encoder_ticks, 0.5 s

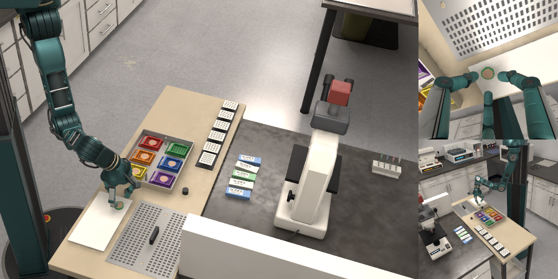R joints 72 14 105 41 -106 116, 264 -333 952, 0 0 -100, -99 -15 0, 42, tips 0 -29 152, 25 15 152, -25 15 152. Torso joints 775. Base. Camera 240 -1376 2136, 22 72 -66, 97 -22 8
2863,2208,3241,2517,840,3373,42,0,-29,152,25,15,152,-25,15,152,775,0,0,2048

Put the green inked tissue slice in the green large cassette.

2861,2183,3188,2503,909,3323,42,0,-30,152,26,14,152,-25,14,152,775,0,0,2048
